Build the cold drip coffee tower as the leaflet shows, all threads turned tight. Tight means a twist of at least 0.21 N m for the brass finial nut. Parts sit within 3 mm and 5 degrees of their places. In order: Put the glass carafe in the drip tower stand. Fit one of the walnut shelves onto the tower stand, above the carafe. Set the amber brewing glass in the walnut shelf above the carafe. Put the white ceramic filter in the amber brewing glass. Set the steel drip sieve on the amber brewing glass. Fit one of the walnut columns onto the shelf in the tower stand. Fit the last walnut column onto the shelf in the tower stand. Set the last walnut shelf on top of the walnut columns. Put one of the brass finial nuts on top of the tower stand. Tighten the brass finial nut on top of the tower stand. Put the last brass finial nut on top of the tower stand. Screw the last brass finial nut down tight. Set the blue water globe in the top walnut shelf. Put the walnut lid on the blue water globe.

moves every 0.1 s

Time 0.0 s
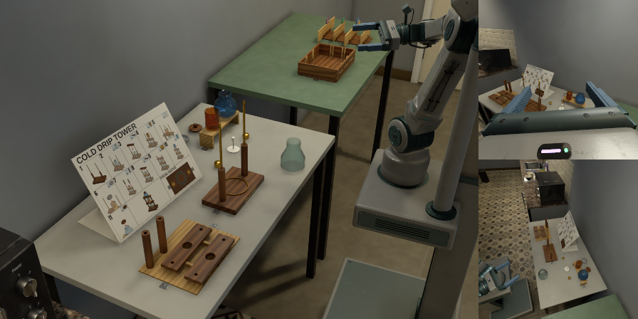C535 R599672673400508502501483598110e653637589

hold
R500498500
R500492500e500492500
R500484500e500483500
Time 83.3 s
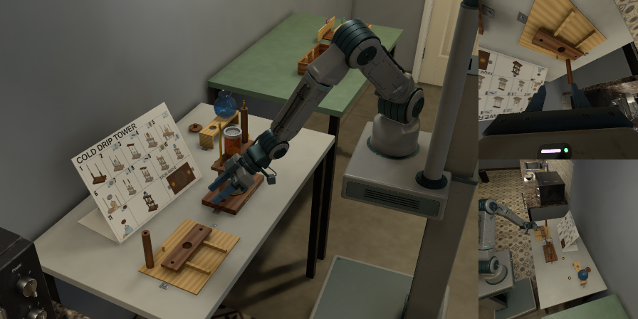C535 R482747558425563481525501403050e578636571

R463520470499493503500
R461528476499496502500
R460532479499498502500
R460534481499498502500
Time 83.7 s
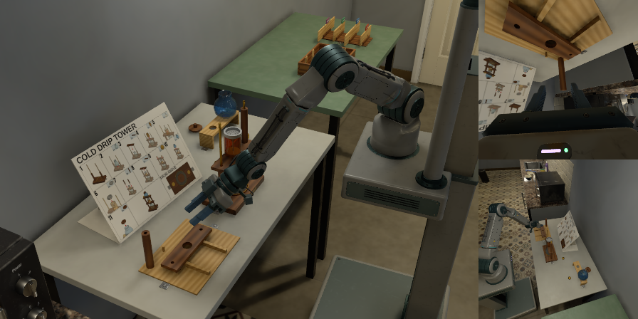C535 R465758548424561476530501405050e565650568

R461534482499498502500
R464531485499499502500
R470527486499499502500
R477520490
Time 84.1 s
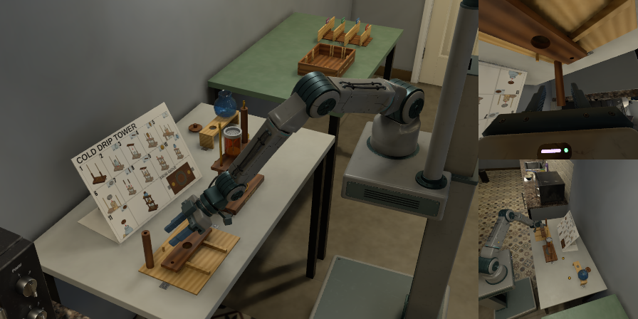C535 R451771541423559474533500405050e555668567

R483514493
R490508497500500501500
R495504498
R498502500
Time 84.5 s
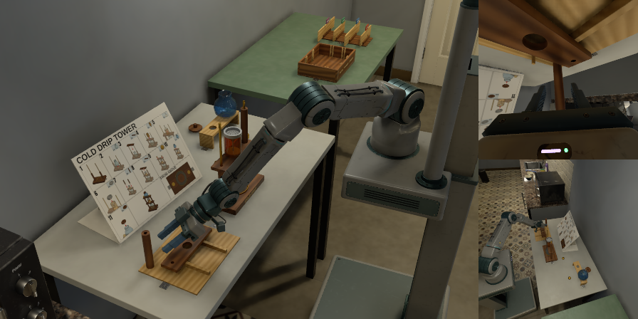C535 R447774540423558474533501406050e552675566

hold
hold
R500500500
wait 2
R498501499
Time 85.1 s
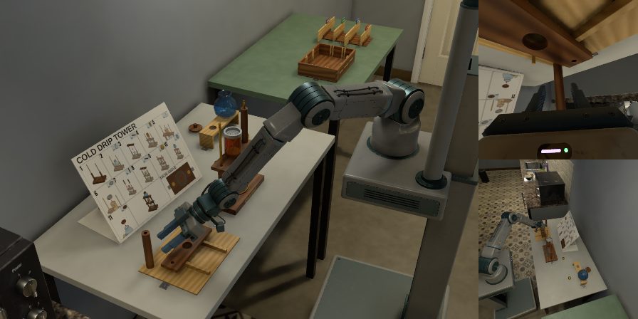C535 R447774540423558474533501406050e552676567

R496503498
R491507497
R486510495
R483512494
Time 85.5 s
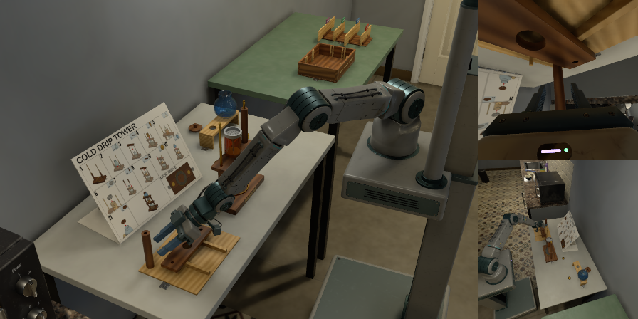C535 R443777539423558474533501406050e550680567

R482513494
R484512494
R487510495
R492506497
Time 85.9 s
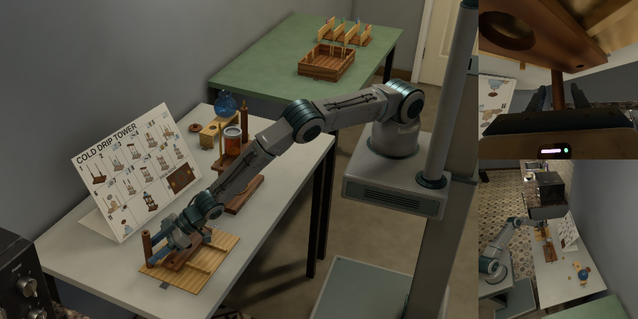C535 R436782536423558474533501405050e547690569

R496502499
R499500500
hold
hold
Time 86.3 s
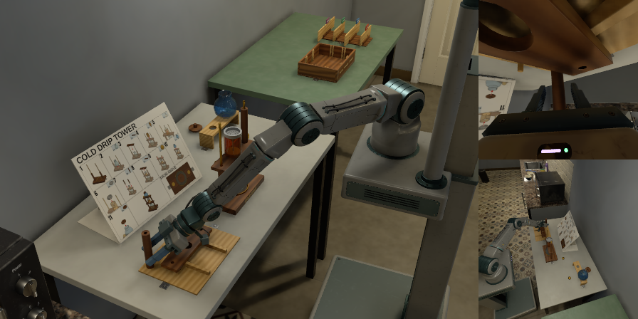C535 R435783536423558474533501406050e546692569

R500500500499500500466
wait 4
R500500500500500500492
hold
hold
R500498500
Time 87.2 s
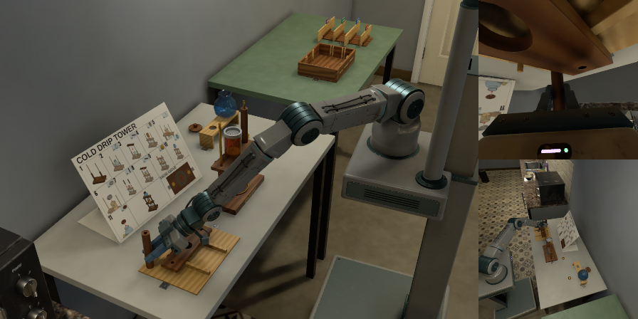C535 R435783536423558473533500405023e546692570

R500494500
R500487500
R501479501
R501470501
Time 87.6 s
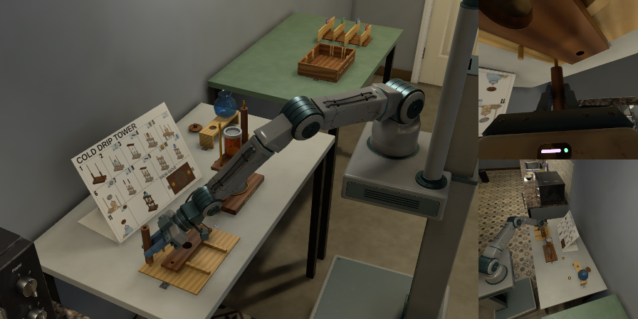C535 R435776536423558473533500405023e546688570

R502463501500501500500
R504459504500502500500
R509457508500503500500
R515457514500504500500
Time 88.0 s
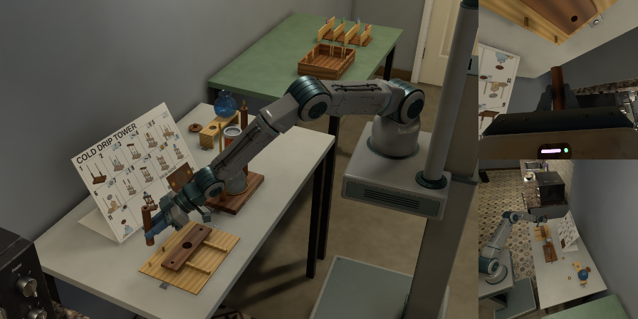C535 R438759538422557476530500405023e550673570

R520457519500505499500
R524458524500507499500
R525459529501508500500
R524461532501509500500
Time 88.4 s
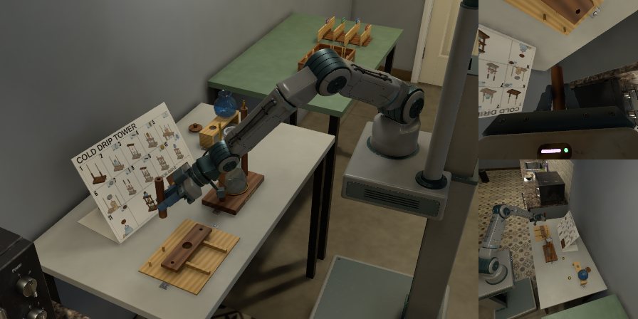C535 R448742549420558484520500402023e561654570

R521462536500510500500
R517463541500510500500
R515464543500510500500
R514465544500511499500
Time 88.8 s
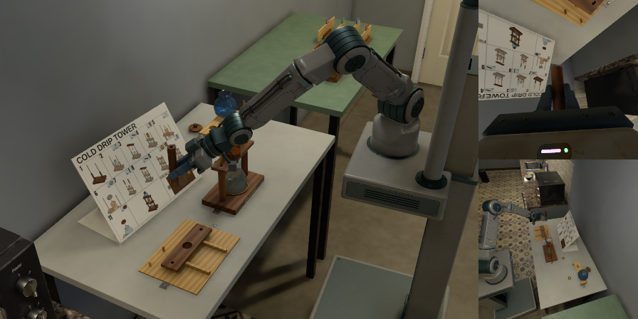C535 R455726565419558495506500400023e572640572

R514465545500511500500
R514464545500511500500
R514464545500510500500
R516467544500510500500
